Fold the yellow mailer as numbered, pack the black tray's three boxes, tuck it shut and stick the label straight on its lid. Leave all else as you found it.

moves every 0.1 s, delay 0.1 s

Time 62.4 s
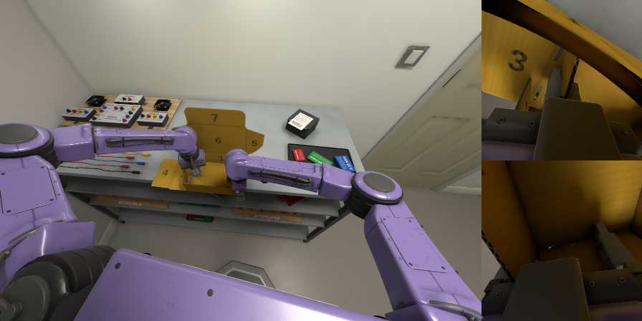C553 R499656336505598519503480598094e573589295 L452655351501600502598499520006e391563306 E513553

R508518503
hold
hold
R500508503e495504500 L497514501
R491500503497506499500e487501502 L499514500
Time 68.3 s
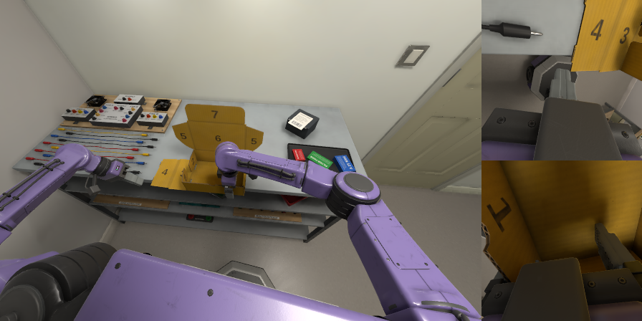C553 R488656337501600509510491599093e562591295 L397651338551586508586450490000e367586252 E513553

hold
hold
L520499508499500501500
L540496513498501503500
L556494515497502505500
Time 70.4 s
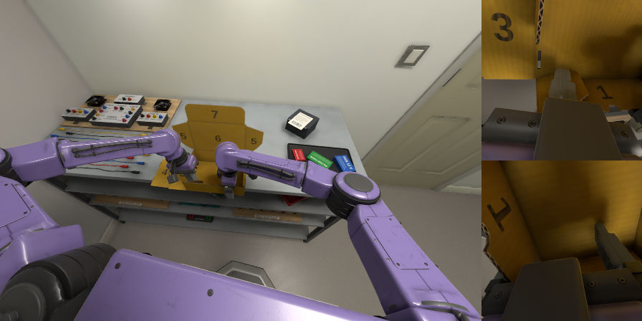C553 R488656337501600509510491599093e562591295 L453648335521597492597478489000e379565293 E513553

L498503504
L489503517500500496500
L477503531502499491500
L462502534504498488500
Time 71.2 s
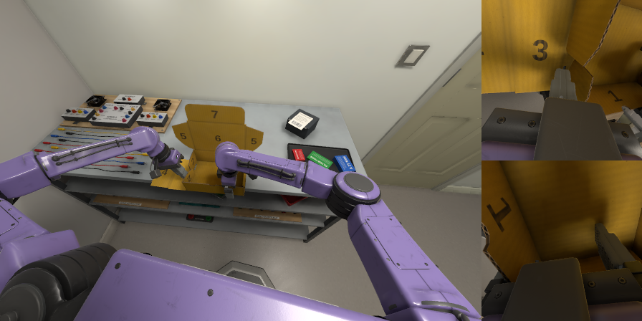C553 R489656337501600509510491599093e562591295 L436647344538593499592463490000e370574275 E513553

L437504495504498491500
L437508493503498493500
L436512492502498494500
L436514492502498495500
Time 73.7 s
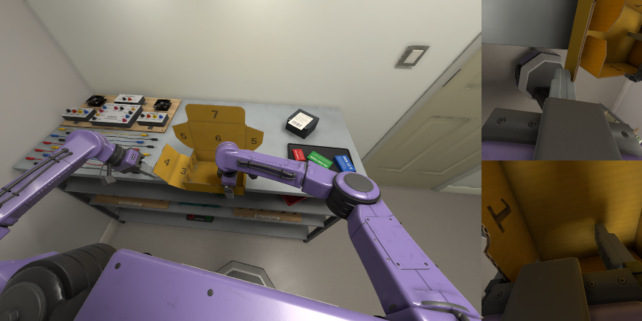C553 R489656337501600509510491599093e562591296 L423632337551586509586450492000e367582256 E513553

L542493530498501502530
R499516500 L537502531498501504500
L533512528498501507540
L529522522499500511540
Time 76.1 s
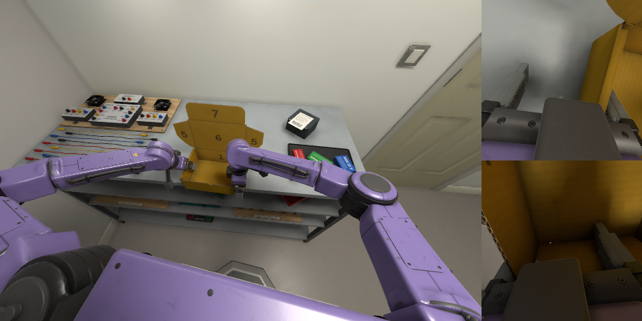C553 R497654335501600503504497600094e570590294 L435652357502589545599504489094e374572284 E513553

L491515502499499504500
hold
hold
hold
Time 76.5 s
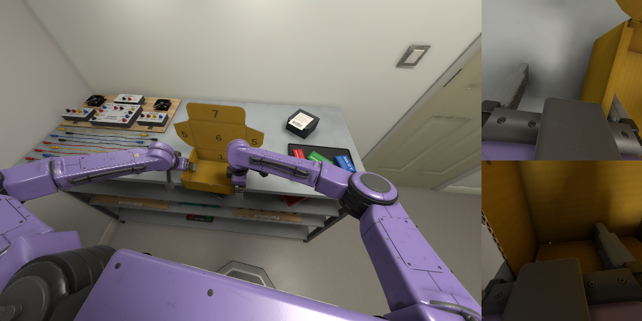C553 R497654335500600503505497600094e570590294 L435653357502590544599503489094e374571284 E513553

R504501504500508500500 L491503504494502505500
R501500505500510500500 L492495505488504506500
R503500512500508500500 L494493510489502505500
R508500522501504500500 L497493514494498503500
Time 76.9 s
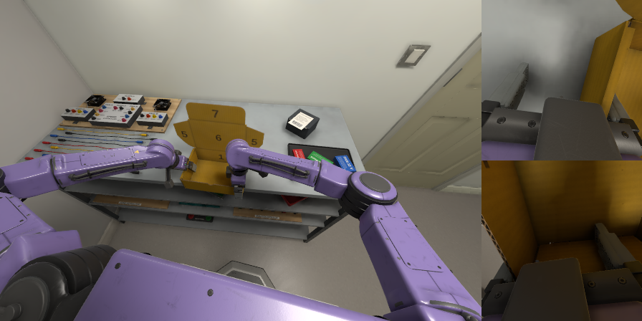C553 R496654335500600503509497600094e569589293 L435652357500594534599506486094e376569286 E513553

R515501536501499500500e493503500 L501495519498494502500
R520502548501495500500e487505500 L504497525499490501500
R523504558501492500500e479504501 L507499530499488501500
R524504561501491499500e470500502 L508501532500487501500
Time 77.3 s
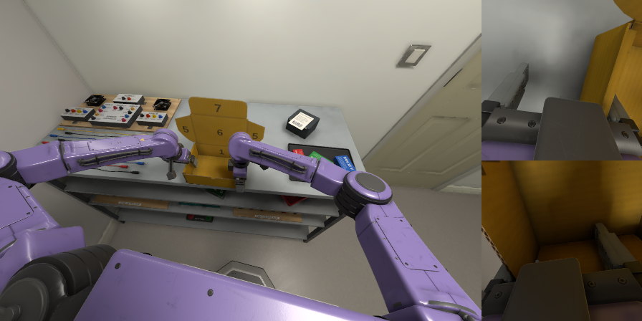C553 R500654349499600503501497600093e565591294 L437651365496595532600506495094e382566295 E513553

R522504553501493499500 L507500527500489501500
R517503539501495499500 L507500520499492500500
R507501521 L510498512494495498500
R497496508 L514493506489497496500
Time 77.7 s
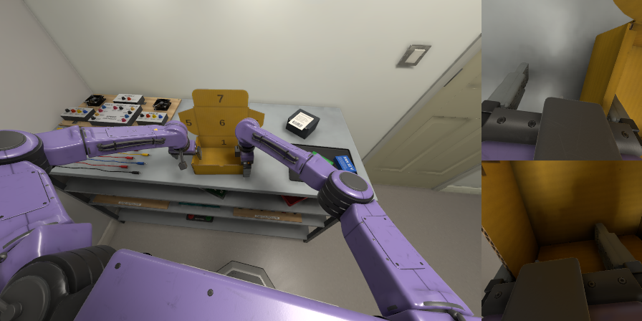C553 R504654363498600503491497600093e555589294 L440651372492595530600506505094e389564303 E513553

R493482502500502500500 L514476502486499493500
R493466500500502501500 L510458499486500492500
R497456499500501502500e509484503 L497452498488500494500
R502455499 L486458497491500497500
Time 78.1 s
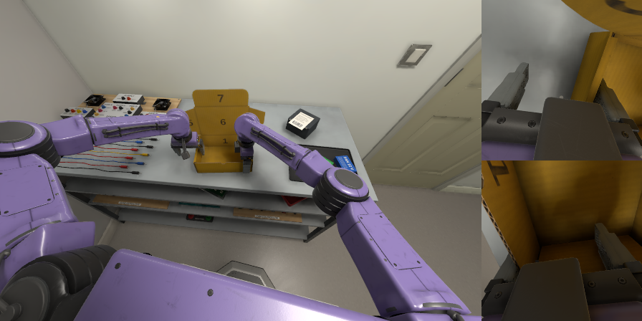C553 R502645363498600503493497600094e555585295 L443640372499599515600500506094e391560303 E513553

R512465500500500500500 L486473497494500500500
R520478502500500498500 L491489499
R519496502 L497504500
R512511501 L500515500e501508503
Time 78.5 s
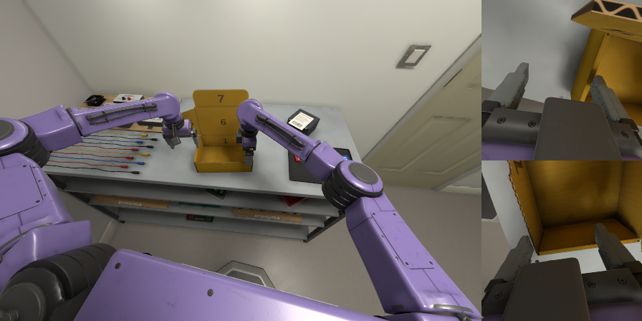C553 R507637363499600503493497600094e560582296 L439634372499599510600500506094e390558302 E513553

R505519499 L500520500
R501521499 L500520500
R500516500 L499518500
R500509501 L500509501
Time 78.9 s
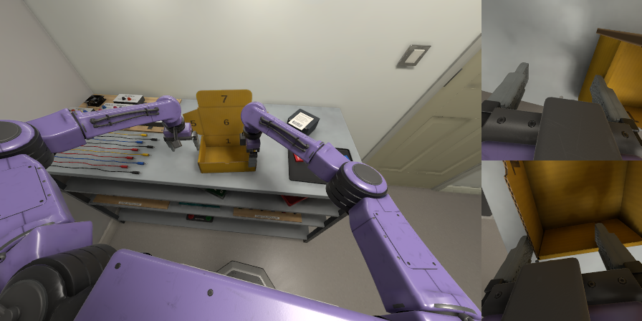C553 R508642363499600503493497600094e561584296 L439640372499600510600500506094e390561303 E513553

hold
hold
hold
hold
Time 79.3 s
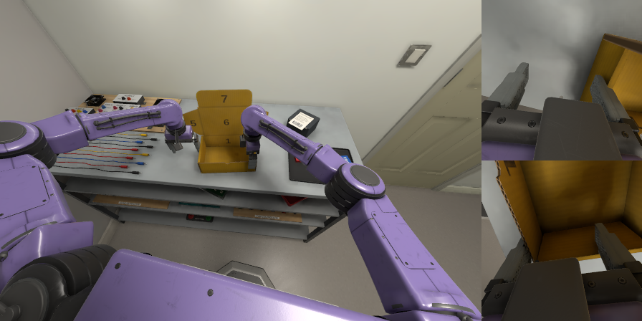C553 R508643363499600503493497600094e560584295 L439641372499599510600500506094e390561303 E513553

hold
hold
R500500499
R500499498 L501499498
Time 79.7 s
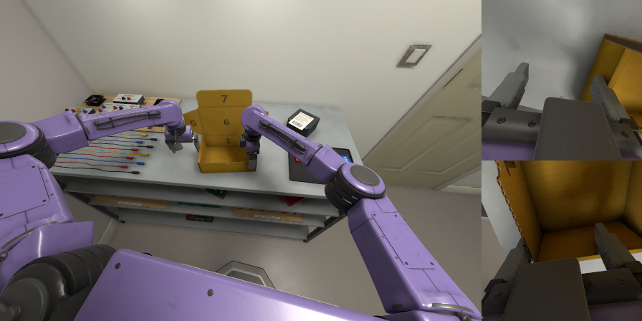C553 R508643363499600503493497600094e560584295 L439641372499599510600500506094e390561303 E513553

R501499496 L501498497
R501498496 L501498497
hold
hold
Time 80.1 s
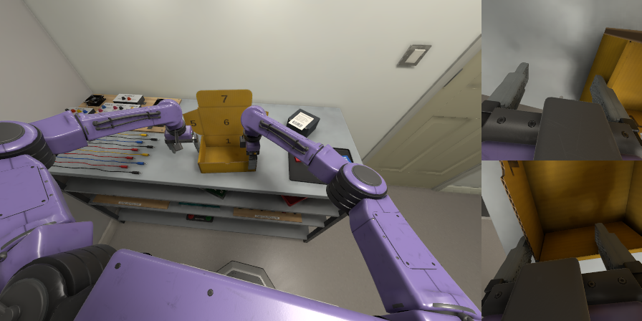C553 R508643362499600503493497600094e562584295 L439641371499599510600500506094e390561303 E513553

L500499499
hold
hold
R498483500502502500500e502497501 L498486500500501500500
R496469499504503499500 L497473501500502499500
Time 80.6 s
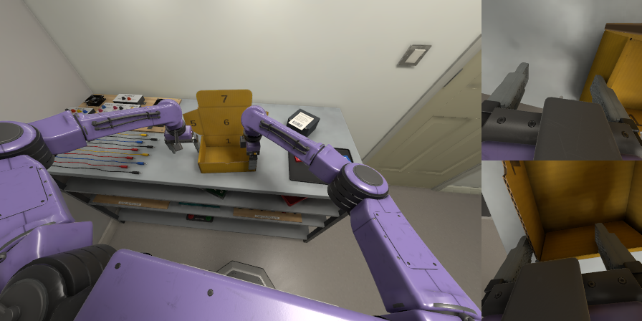C553 R508642362499600504494496600094e562584295 L439640370499600510600500506094e390560302 E513553

R499466499504503499500 L500470502
R504476499 L504478500
R510491500 L509491501500501500500
R514502501 L513502501
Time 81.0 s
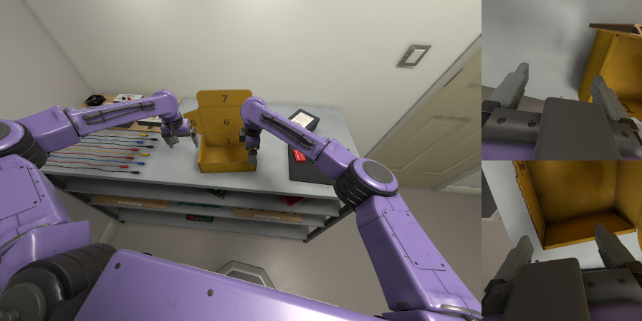C553 R510633362500600507496493600094e565580296 L440632371500599510600499504094e389558301 E513553

R512511501 L511511501
R507516500 L506516500
R502518500 L501518500
R499518500e498511498 L500518500
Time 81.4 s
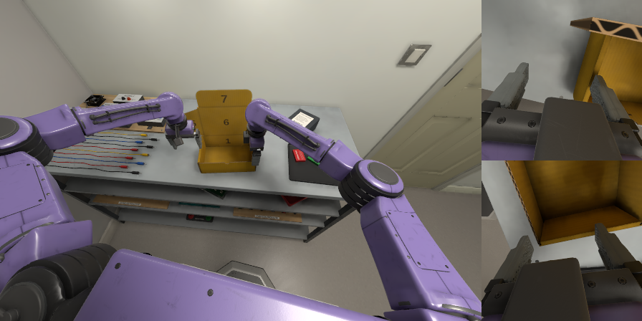C553 R512636362500600508496492600094e567582295 L442636371500599510600499504094e391558303 E513553

R500516500 L499515500
R500516500 L499515500
L499515500
hold
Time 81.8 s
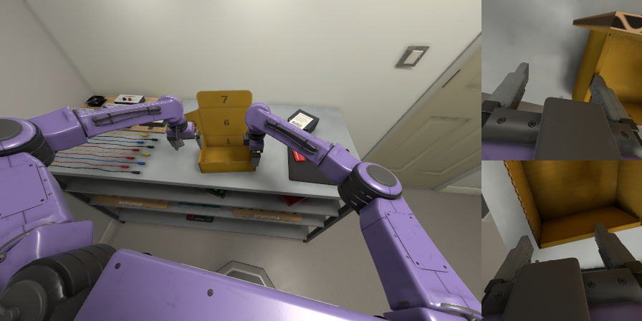C553 R512638364500599512496488599094e568584297 L443637373503599512600496504093e391559305 E513553

hold
hold
R500503500 L499503500e502501502
R500492499 L499492499e501497500
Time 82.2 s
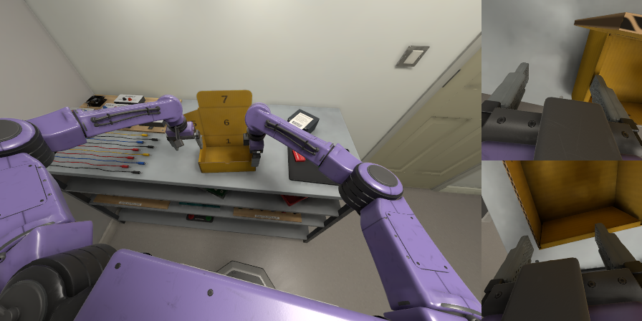C553 R512637363500599511496489599094e568583296 L443636372503599511600496504094e390559304 E513553

R501477496 L499477496e498492496
R501465492 L499465493e496488493
R500468491 L500468492
R500481493 L500481494
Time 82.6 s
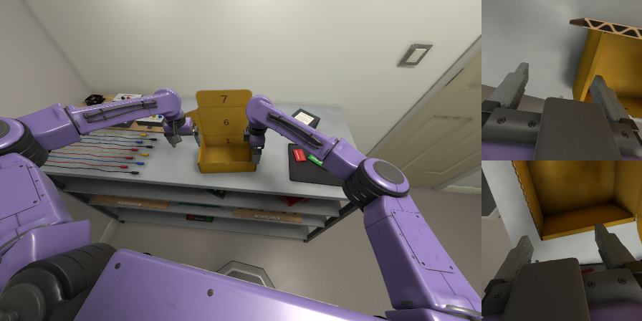C553 R512628360500600508496492600094e570579296 L442627370501599510600499504094e389557301 E513553

L500494498500500501500
hold
hold
hold
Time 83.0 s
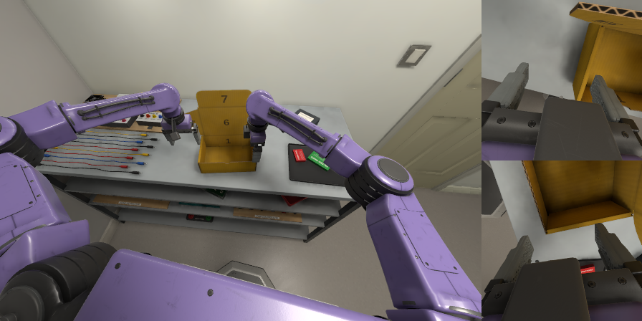C553 R512627360500600507496493600094e570578295 L442626369500599510600500504094e389556300 E513553

R502499498 L501499499
R503500499 L503500500 B500500502
R504501500500501500500 L504500502 B500500506
R504501500 L505501502500501500500 B500500510
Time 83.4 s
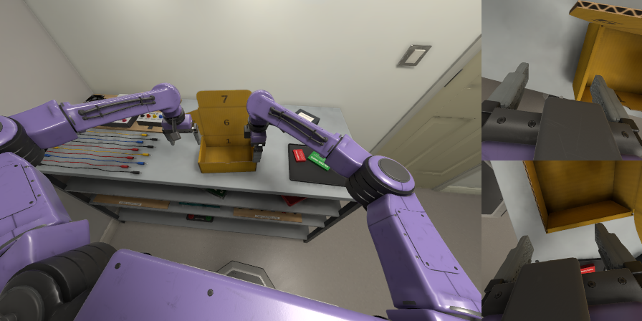C553 R512627360500600507496493600094e570578295 L443626369500599510600500504094e389556301 E513553

R505500499500501500500 L506500502 B500500513
R508500498500502500500 L509500502500502500500 B500500515
R512500498500503500500 L512500504500503500500 B500500518
R516500498500503500500 L517500505500503500500 B500500520
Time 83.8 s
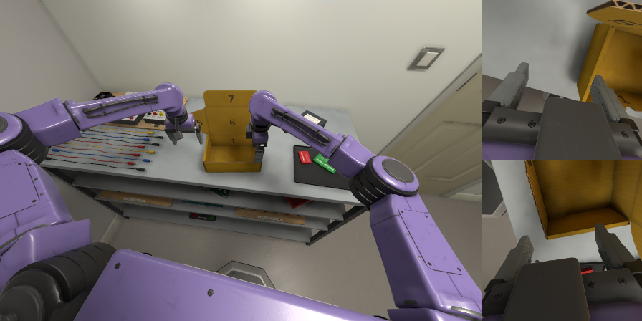C553 R516627359500600507499493600094e573578294 L446626371500599510600500501094e392555304 E513553

R519500498500504500500 L520500507500504500500 B500500521
R522500497500504500500e519504495 L523500507500504500500 B500500521
R523500495500505500500 L526500507500505500500 B500500522
R524500494500505500500 L527500507500505500500 B499500523
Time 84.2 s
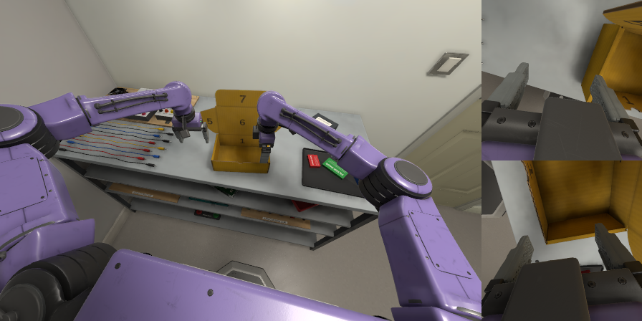C553 R523627358500600507504493600094e579578293 L454626373500600510600500496094e398554308 E513553

R525500494500505500500 L528499507500505500500e519501513 B499500522
R526500494500505500500 L528499506501505500500 B500500522
R525500494500505500500 L528500506501505500500 B500500520
R524501494499505500500 L528501506500505500500 B500500518
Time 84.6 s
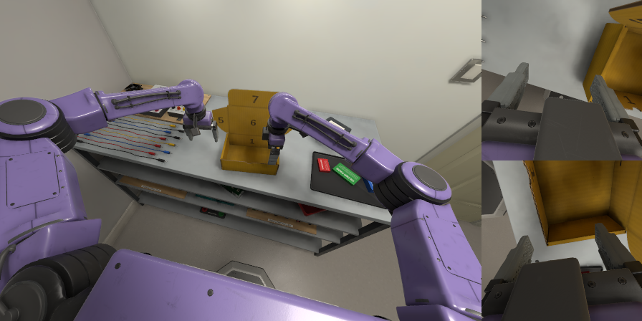C553 R530627357501600508509492599094e587578291 L462626375501599510600500491094e404554311 E513553

R524500493499505500500 L528500505500505500500 B500500515
R522500493500505500500e517503492 L526499504500505499500 B500500513
R520500494500504500500e516502492 L523499503500504499500 B499500510
R517500495500504500500e513502493 L519500502500504500500 B499500508
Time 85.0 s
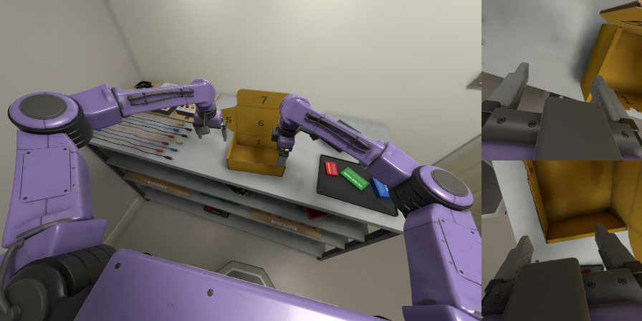C553 R537627354501600507515493599094e593578288 L471626376502599510599500485094e411554314 E513553

R513500495 L515500502500503500500
R510500496500502500500 L512500502
R509501497500502500500 L511500502500502500500
R507500498 L508500501
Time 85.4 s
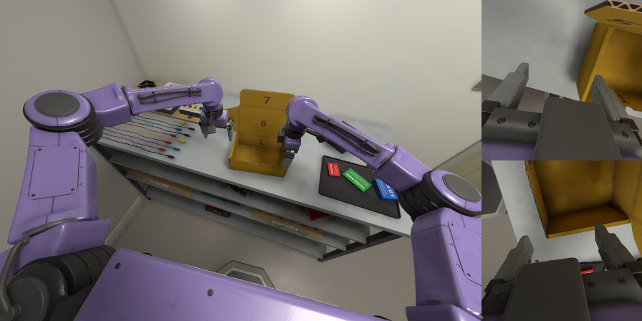C553 R542628353501600507518493598094e596578286 L476627377502600510598500482094e414554316 E513553

R505499498 L506500500
R502499499
hold
hold
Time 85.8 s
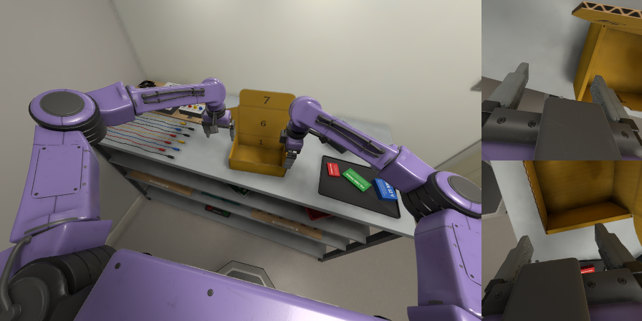C553 R543627353501600507518493598094e597578285 L477627377502600510598500482094e416554317 E513553

R520498502500506501483 L496497501501507499476
R541496504500511502500 L492494502503514498500
R557495506500516503500e526499482 L489492502504519497500
R561495506501517504500e526501481 L488492502504521496500
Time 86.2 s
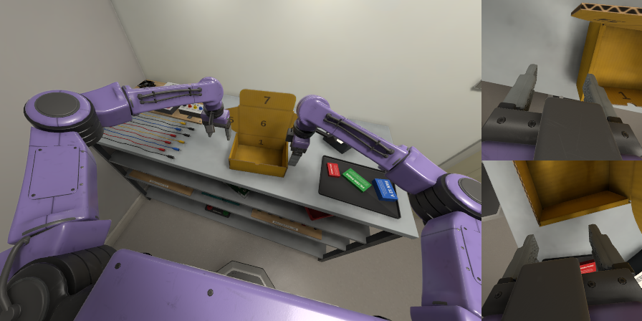C553 R553626354500600507528493596077e602577282 L475625378505599512595499470070e412554315 E513553

R562495506501518504500e524501481 L487492502504521496500
R561495505500518504500e523500479 L487492503504522496500
R560497501500518503500e522498479 L487492503505522497500
R559499496500519503500e522500477 L488492502505522497500
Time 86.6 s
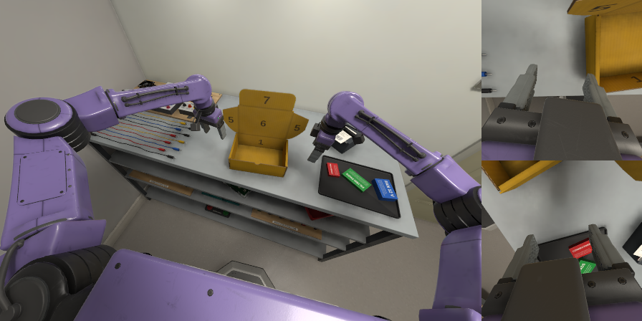C553 R574625355497600508548495588077e610577275 L471622379513598514584497446070e405556312 E513553

R557501489501520503500e524499474 L488492502504521497500
R555502484501521504500e525502469 L488491502504521496500
R554504480501521504500 L487492502504522496500
R553504478500521504500 L487492503504522496500
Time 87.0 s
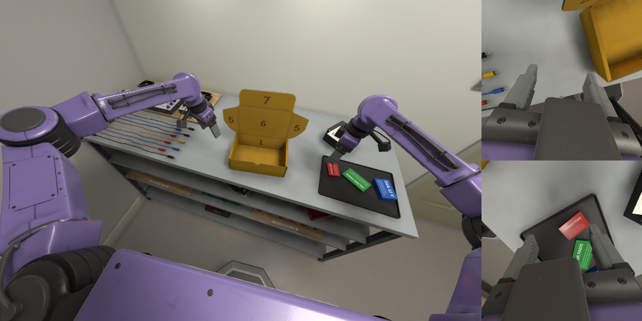C553 R592626351495599510568496574077e618578265 L467620379521597515568497427070e399559309 E513553

R553506477500520504500 L487492503504522497500
R553508477500519504500 L487492503505521497500
R552514477500513503500e515505469 L488492503505521497500
R549518478500508502500 L488492502504520496500
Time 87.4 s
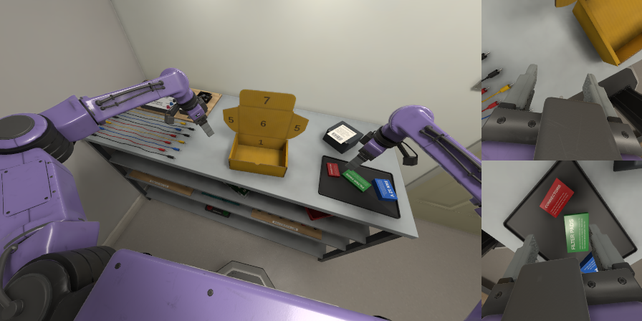C553 R610628344492599512582500557077e625577254 L463617380528595514547499412070e395561307 E513553

R534515484 L492495502502514497500
R518509491 L496497501
R506503497
hold
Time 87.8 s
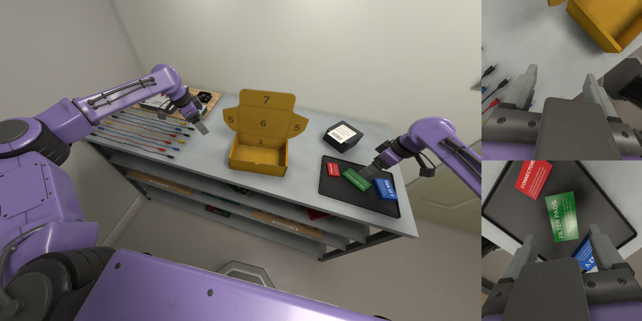C553 R619632340492599512584500555077e627578249 L461615381532594512536499407070e394562306 E513553

L499500500
hold
R499510501
R498528503
R497543504
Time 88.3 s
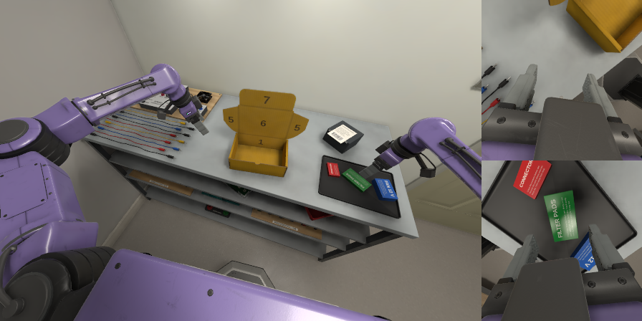C553 R619634340492599512584500555077e627579250 L460615381532594512536499407070e394562306 E513553

R496547505e495517507
R496542505
R497534503
R498523502
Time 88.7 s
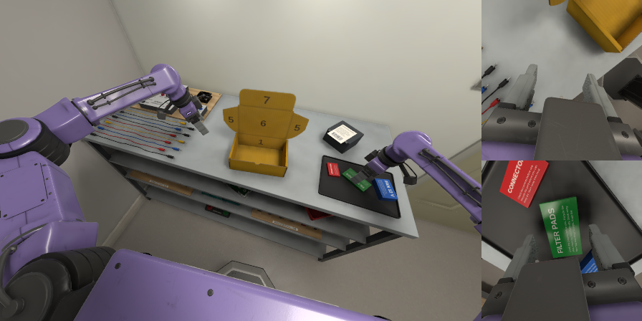C553 R618649341492599511584501555077e625584252 L460615381532594512536499407070e394562306 E513553

R499512501
hold
hold
hold
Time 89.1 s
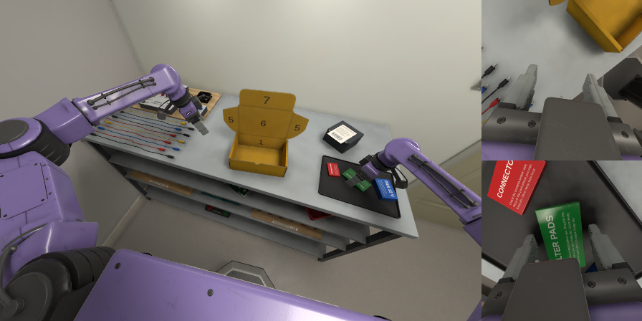C553 R618653342492599512584500555077e625585252 L460616381532594512536499407070e394562306 E513553

R500500500500501500497
hold
hold
R500500500500500500497
hold
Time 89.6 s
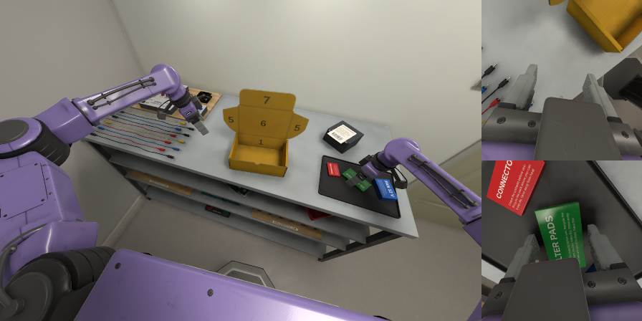C553 R618653342492599512584500554071e625585252 L460616381532594512536499407070e394562306 E513553

R500500500500500500497
hold
R500500500500500500497
hold
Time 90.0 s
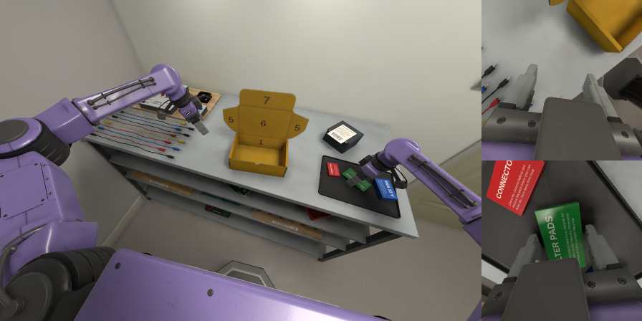C553 R618653342492599512584500554065e625585253 L460615381532594512536499407070e394562306 E513553

R500500500500500500497
hold
R500500500500500500497
hold
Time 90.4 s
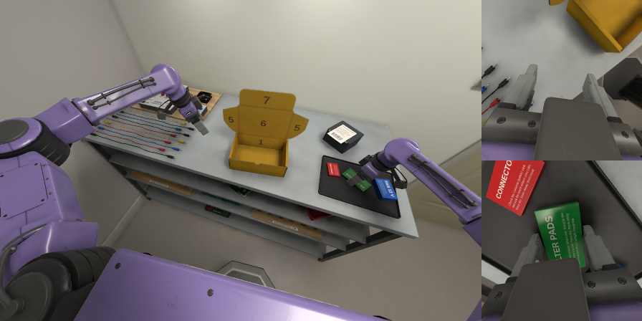C553 R618653342492599512584500554059e625585253 L460615381532594512536499407070e394562306 E513553

R499500499500500500497
hold
R500499500500500500497
hold
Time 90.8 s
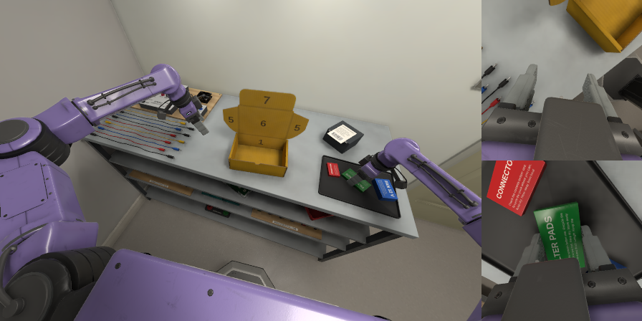C553 R618653342492599512584500554055e625585252 L460615381532594512536499407070e394562306 E513553

hold
R500500500
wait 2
R499485500
R497470501
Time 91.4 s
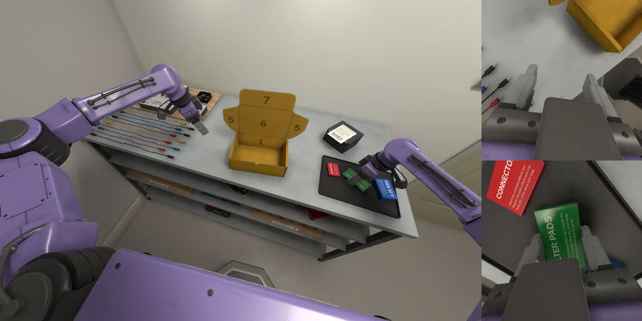C553 R618653342492599512584500554055e625585252 L460615381532594512536499407070e394562306 E513553

R493453503e502487501
R487447505500502500500e501485502
R477453509500506500500e498487508
R468464512500512500500e495489514
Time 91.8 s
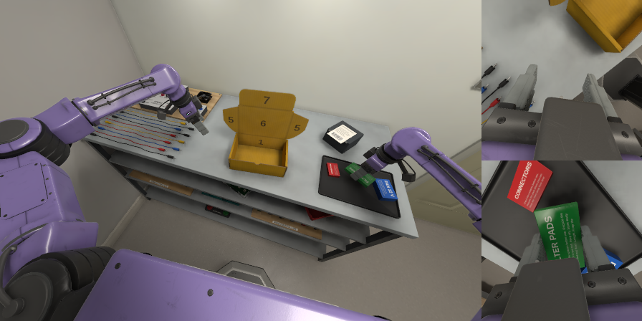C553 R615638343492599512585500553055e625580253 L460616381532594512536499407070e394562306 E513553

R460477515499517500500e492491517
R455486516500522500500e489495523
R452491517500524500500
R451493517500524500500
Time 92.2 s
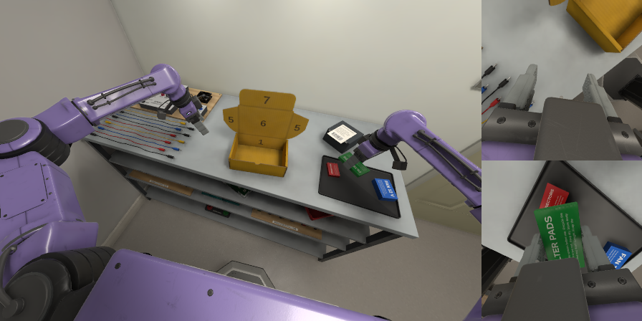C553 R600630348496599513595500532055e622578260 L460615381532594512536499407070e394562306 E513553

R451493517500524500500
R451493517500523500500
R448494517500521500500e477493530
R445496518500518500500e473497531
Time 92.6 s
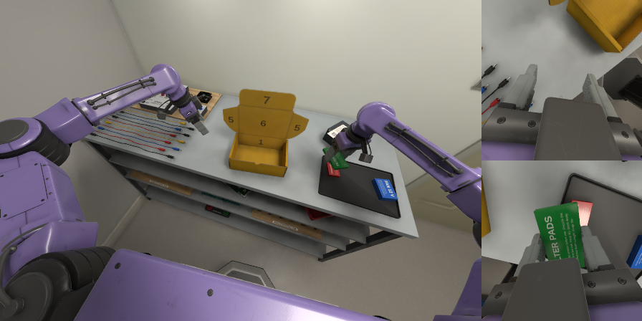C553 R583628354499599514600500505055e615575269 L460615381532594512536499407070e394562306 E513553

R440499517500514500500e469498533 Le499504500
R437500517500510500500e465497533
R434502517501507500500e461498533
R433502517501506500500e458498531
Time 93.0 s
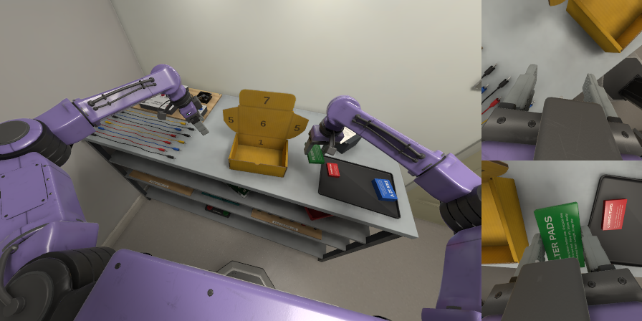C553 R565628360501599513600500492055e604574281 L460616381532594512536499407070e393563306 E513553

R433503516501506500500e453498531
R434503516500506500500e449499528
R439507515500505501500e450502524
R447514513501504501500e455505519
